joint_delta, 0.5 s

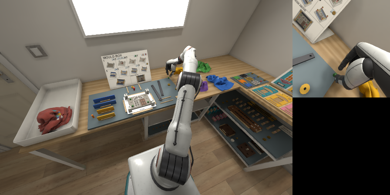R joints 37 56 44 14 71 -84, 761 -387 69, 0 0 -100, 97 26 0, 6, tips 22 47 176, 22 87 178, 8 62 105, -14 57 94, -30 56 84. Torso joints 403. Base. Camera 17 128 669, 64 -23 -74, -34 -94 0

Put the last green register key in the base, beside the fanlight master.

R500517516522466490499t500500500i500500500m500500500r500500500l500500500 B500500500
